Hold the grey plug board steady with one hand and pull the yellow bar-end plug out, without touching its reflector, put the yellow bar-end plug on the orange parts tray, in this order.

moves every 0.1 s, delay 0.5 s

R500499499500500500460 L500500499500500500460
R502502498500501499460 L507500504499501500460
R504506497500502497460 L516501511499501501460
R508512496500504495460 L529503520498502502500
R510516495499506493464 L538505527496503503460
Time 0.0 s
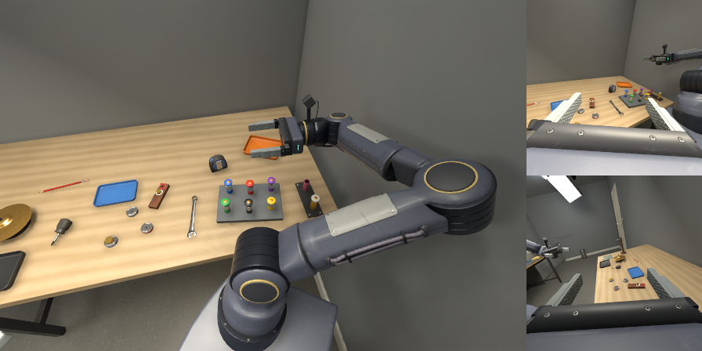C551 R496602366401507491492513599110e575571300 L389609268541507591591496460110e411548185

R511518494499507493500 L543506531496504504460
R511519493499507492500 L544506532496504504460
R511520493499507492500 L546507532495504503460
R511519494500507492500 L544508531495503503460
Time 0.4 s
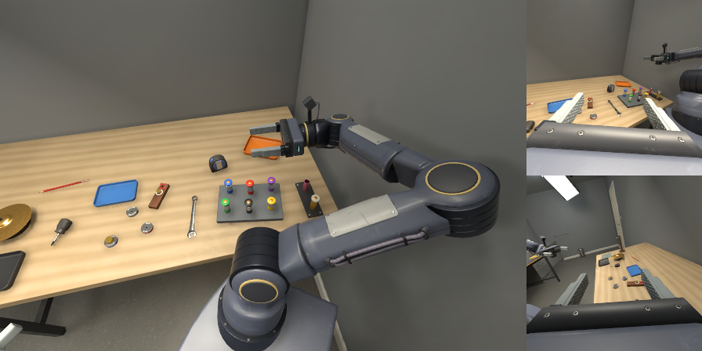C551 R497603365401510493495514599083e575570299 L394609271541508591591497459094e411547185

R511519495500507492500 L544509532496503503470
R511520494499507492500 L545509533496504503500
R510520494499507492500 L544510532495504504500
R511520494499507492500 L544511532495504504500
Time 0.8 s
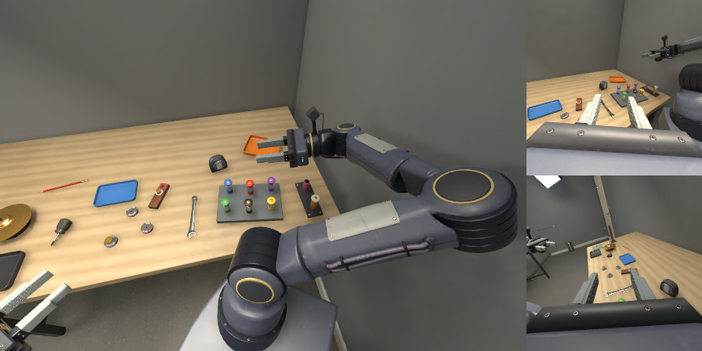C551 R501611363402521503506515599054e573567292 L412612285546516587589499454037e414545190

R510519495499507492500 L542511531496503503500
R510520495499507492500 L542512531496503503500
R510521495499507491500 L543514532496504503500
R509520495499507492500e496496491 L541515531496504504500e506506540
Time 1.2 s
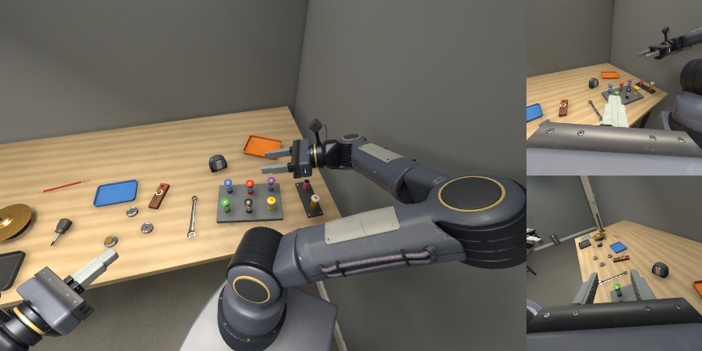C551 R505619361405530511516515598054e571563286 L428615297549522584586499450000e415544198

R509520495500507492500 L541516531496503504500
R509521495500506492500 L541517531496503503500
R508522496499507492500 L541520531496503503500
R507522497499507492500 L539522531496503503500
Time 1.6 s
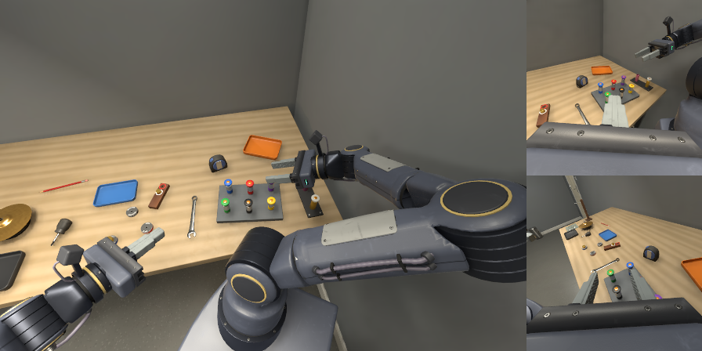C551 R510629358412542522530513595054e568560282 L449621312553532579583500444000e415545210

R507521497499507492500 L537525530496503503500
R506521498499507492500 L536527529496504503500
R504522498499507492500 L535531528496504504500
R502522500499507492500 L531535526496503504500
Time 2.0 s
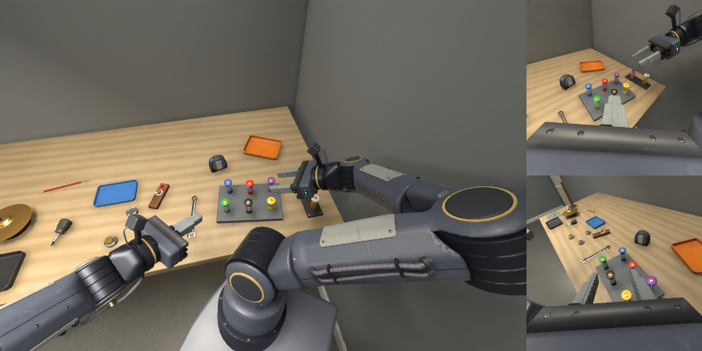C551 R514638357420552530540510591054e566558279 L467629325555539574580500440000e418548228

R501520501500506492500 L526536522496503503500
R499518502500506493500 L520535519497503502500
R498514502499505494500 L513529514498502502500
R497510501499504496500 L508524509498501502500
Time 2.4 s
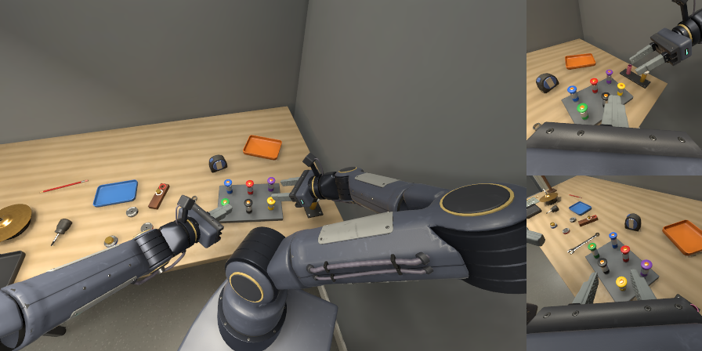C551 R516647356430561537551507586054e565557279 L483640337557546568576500435000e424556246

R498505500500502498500 L504513504
L501505501
hold
hold
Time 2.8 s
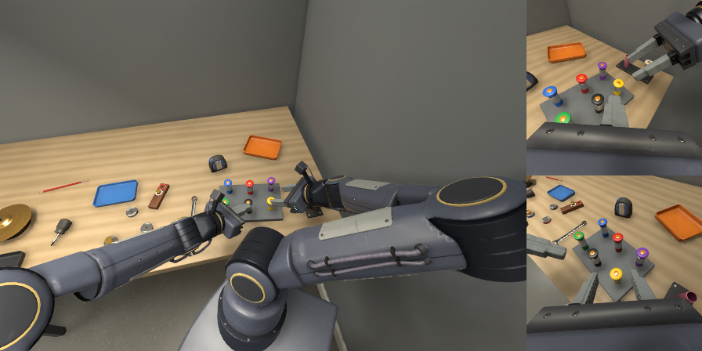C551 R516656357440568542559502581054e566558281 L494655346558552562573500432000e432567260

hold
hold
hold
R499498499 L499498498
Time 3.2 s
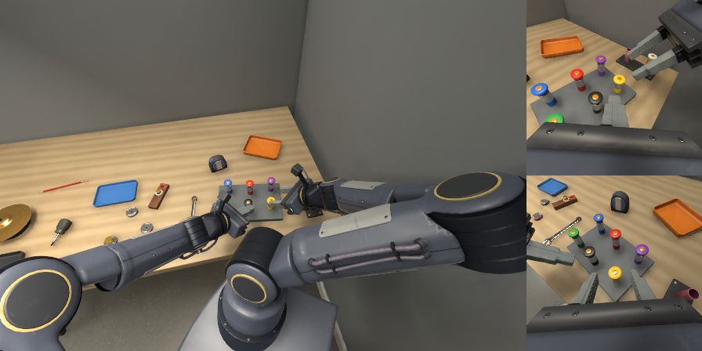C551 R516658357443570543561500579054e566558283 L496660348558554561573500431000e434572265

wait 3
R496508502 L504513503e506510508
R492517505 L507528507
R489524508 L511539510
R489524509500500499500 L510538511
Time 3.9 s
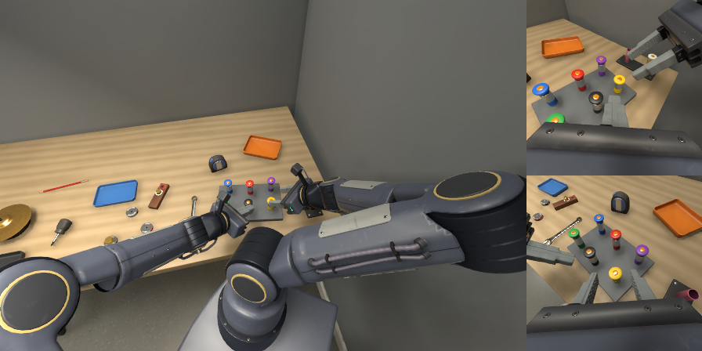C551 R516658357443570543561500580054e566558283 L495660348558554561573500431000e434572265

R491520506 L508532508
R494514504 L505522505
R496508502 L502513502
R497504501 L501509500
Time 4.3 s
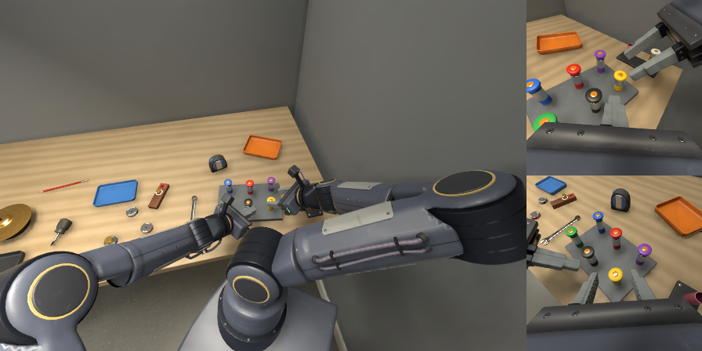C551 R514661359443570543561500580054e569561287 L497665350558554561573500431000e436576268

hold
hold
hold
R500500499500500500460
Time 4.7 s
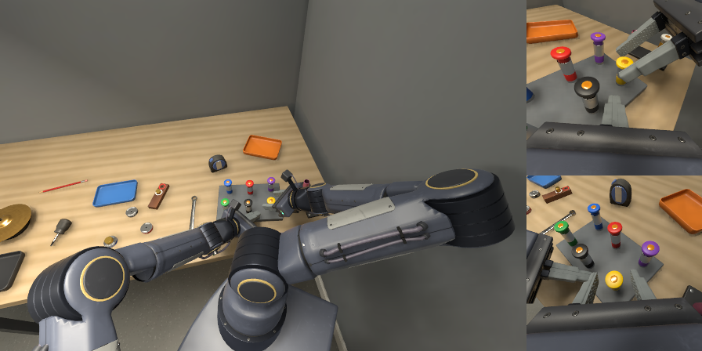C551 R510670362443570543561500580054e575570294 L501680353558554561573500431000e439588274

R500500499500500500460
R500499500500500500460
hold
R499499499500500500460
R499499499500500500468
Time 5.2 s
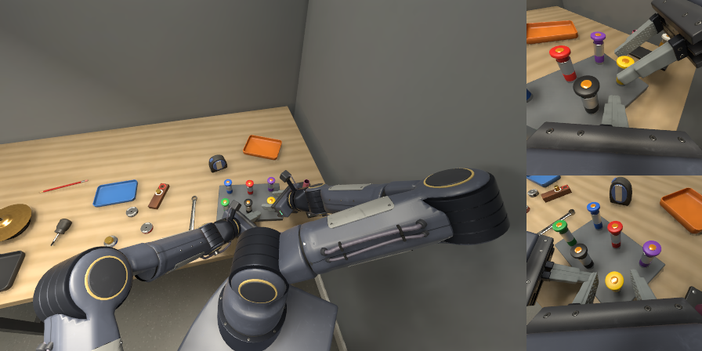C551 R510671362443570543561500580054e576572296 L501680354558553562573500431000e439590275

hold
hold
R500498499
R500495499
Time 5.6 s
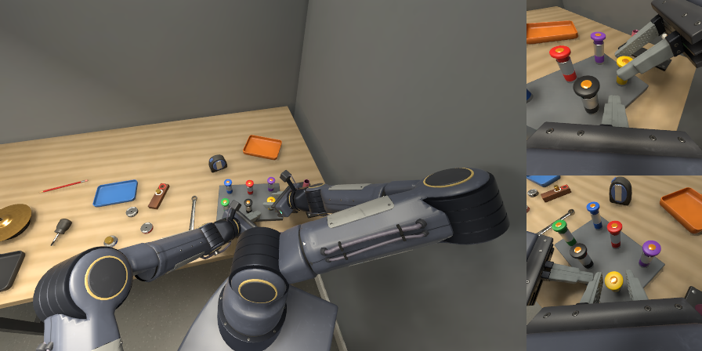C551 R510671362443570543561500580032e576571296 L501680354558553562573500431000e439590274

R500491499
R500485499
R500481499
R500478499
R499478500
R499481500
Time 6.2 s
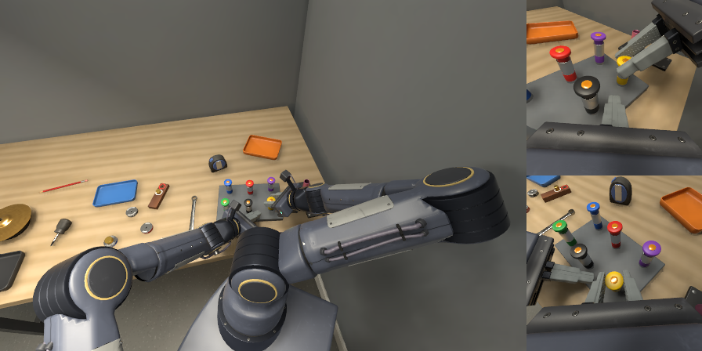C551 R510671362444571543561500579029e575571296 L501680354558553562573500431000e439590274

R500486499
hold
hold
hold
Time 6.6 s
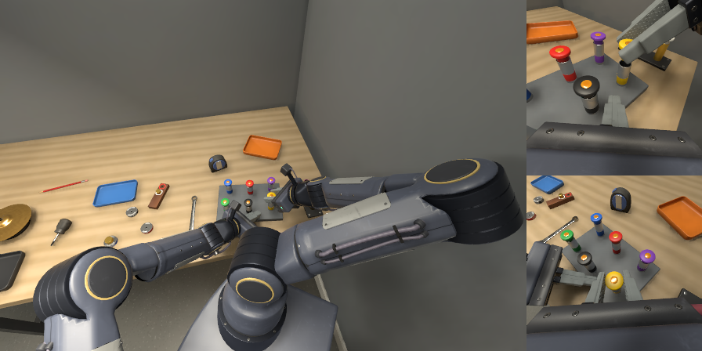C551 R510663362444571543561500580029e571564294 L501680354558553562573500431000e439590275

R498496513500501500500 L498500496
R497493528500504500500 L495492494
R496492542500508500500 L492480492
R496491550501513500500 L488470490
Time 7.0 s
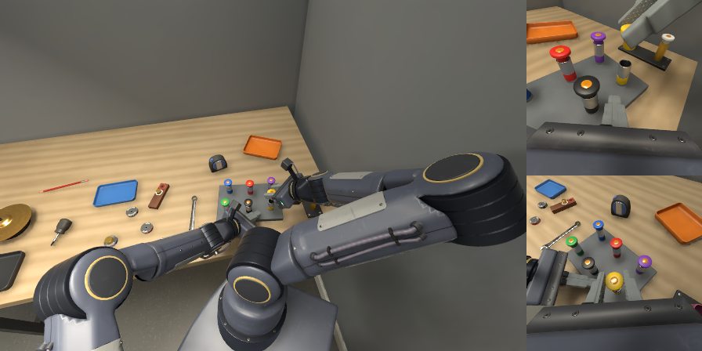C551 R510658362444571543561500580029e567558291 L501680354558553562573500431000e439590275

R495492555501516500500 L483466487
R496495554500516500500 L479466486500500500540
R496497555500516500500 L475468485500500500540e490470479
R497499557501517499500 L473472485500501500540
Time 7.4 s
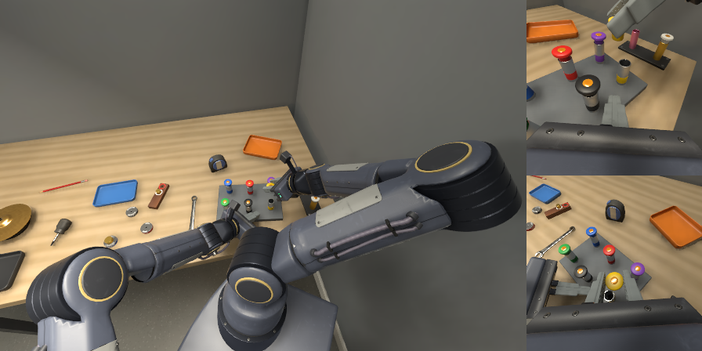C551 R509657368444571544562501578029e566557295 L500679353558554561573500431000e438588274

R497502556501517499500 L477479488500501500540
R497504554500516499500 L482486491500500500540
R497507555500516500500 L491492494500500500540
R497510554500517500500 L497497497500500500529
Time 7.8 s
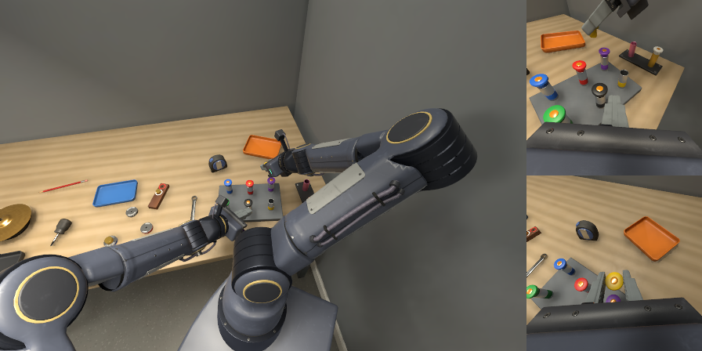C551 R507654393455571555578501562029e562557310 L492664348558554562573500432000e433576267

R498517551500517499500 L500500499
R498521547500515499500
R499526539500512499500e491535535
R500528529500508499500e505542527
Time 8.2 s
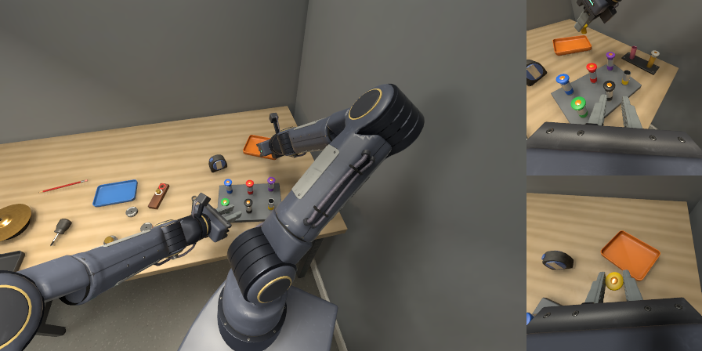C551 R506655417470571564590500543029e554558328 L483656343558554561573500431032e430567259

R501528517500505500500e513542518
R501522508e514535510
R501513502
hold
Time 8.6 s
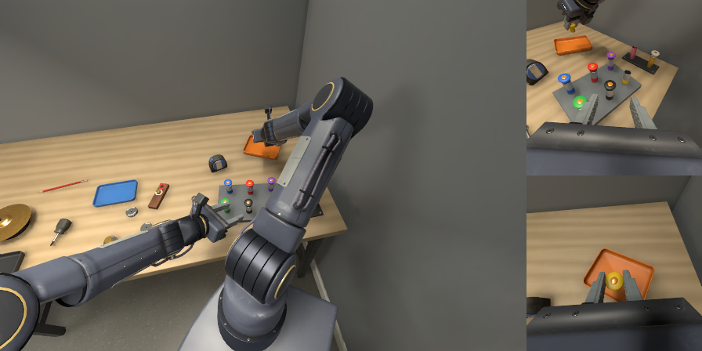C551 R505662436483571569597501524029e542565346 L483656343558554561573500431054e429566258

hold
hold
hold
hold
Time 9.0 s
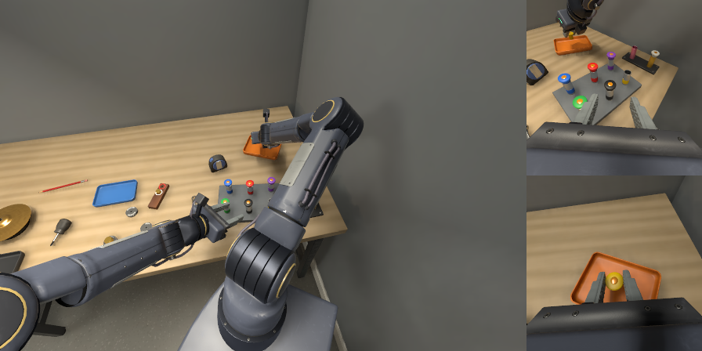C551 R505673445489571569599500516029e545580354 L483656343558554561573500431054e429566258

R501499498
L502499499
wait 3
R501507498e506513502
R501515498e513525502
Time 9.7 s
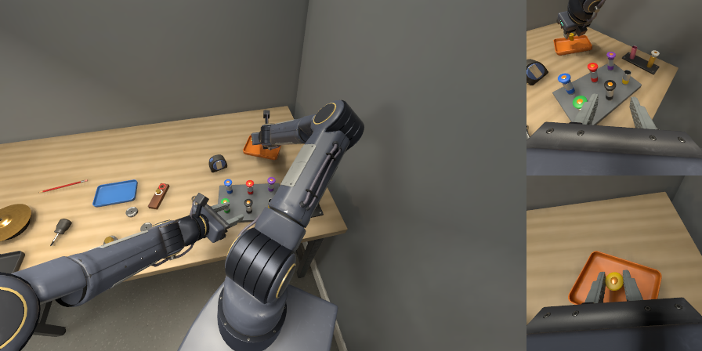C551 R505674445489571570599500516029e546582354 L483656343558554561573500431054e429566258

R501516499
R501512499
R500506499
R501503499 L500500498
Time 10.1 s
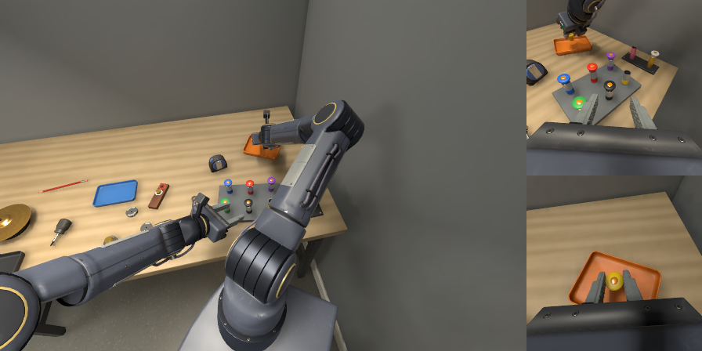C551 R505674445489571570599500516029e547582354 L483656343558554561573500431054e430566258

R500501499
hold
hold
R500500499500500500526
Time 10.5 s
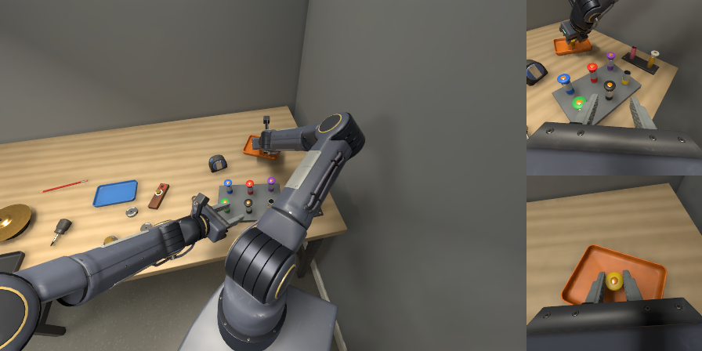C551 R505681445489571569599500516029e550591355 L483656343558554561573500431054e429566258

hold
hold
hold
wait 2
R501494496
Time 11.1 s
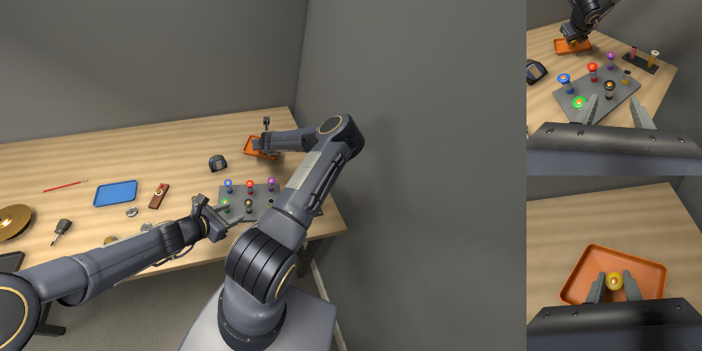C551 R505681445489571570599500516029e551592355 L483656343558554561573500431054e429567258

R502488493
R503478489
R503467485
R503458481e497457481
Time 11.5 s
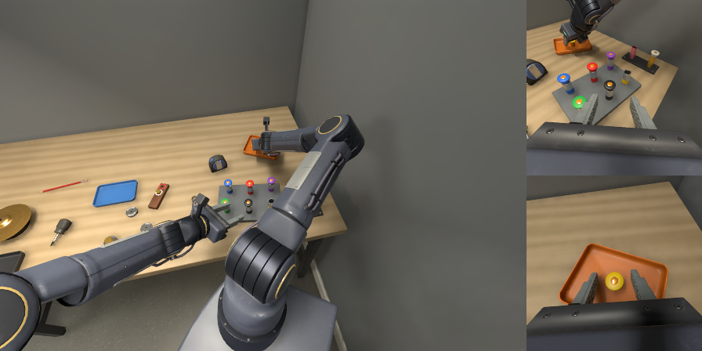C551 R505682445489571570599500516055e551592355 L483656343558554561573500431054e429567258

R504454478e492450477
R503457479e489453476
R503465483e488461479
R502478489
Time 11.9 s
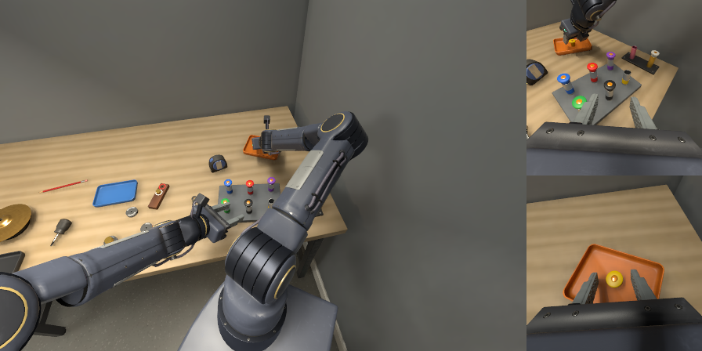C551 R505677443489571570599500516055e551588353 L483656343558554561573500431054e429566258

R501489494
hold
hold
hold
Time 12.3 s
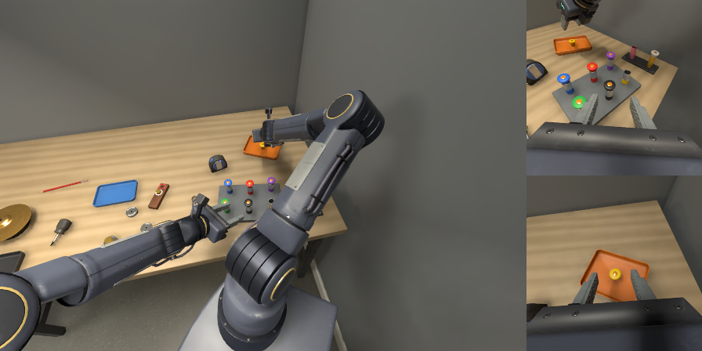C551 R507659435489571570599500516055e549569344 L483656343558554561573500431054e429567258

R501499499
hold
hold
hold
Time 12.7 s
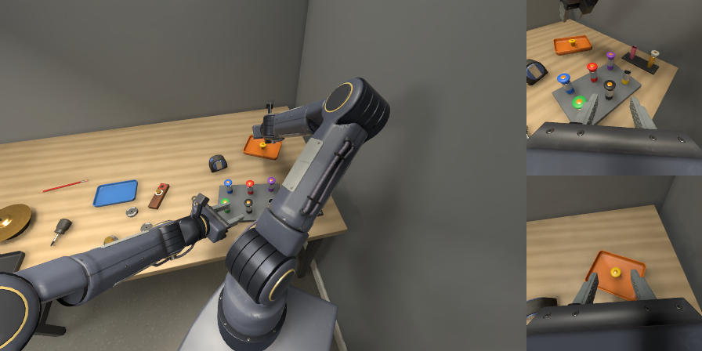C551 R507654432489571570599500516055e546562340 L483656343558554561573500431054e429567258

hold
hold
hold
hold
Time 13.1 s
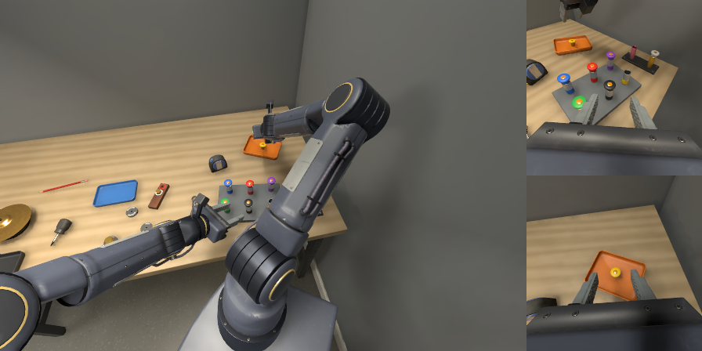C551 R507654432489571570599500516055e546562340 L483656343558554561573500431054e429567258

hold
hold
hold
hold
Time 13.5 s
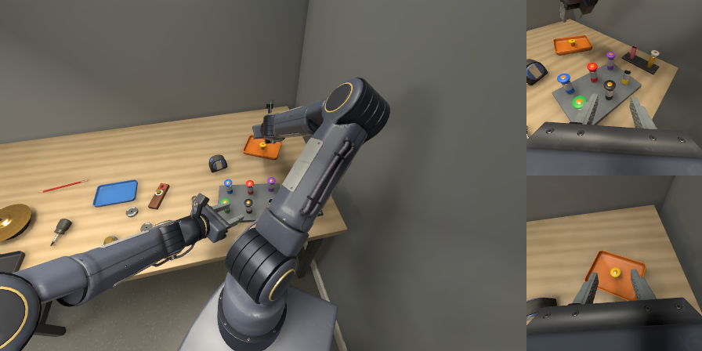C551 R507654432489571570599500516055e546562340 L483656343558554561573500431054e429567258

done
